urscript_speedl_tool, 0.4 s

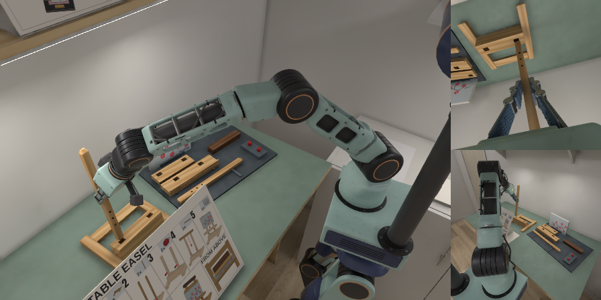R -297 747 662, -44 85 29, -56 -1 -83, 19. Base. Camera 1003, 2 66 75, 100 -4 0

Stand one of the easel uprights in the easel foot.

speedl(in_tool([0.004, -0.003, 0.006, 0.00, 0.00, 0.00]), a=5)
rq_move(255)
set_base([0.000, 0.000, 0.000])
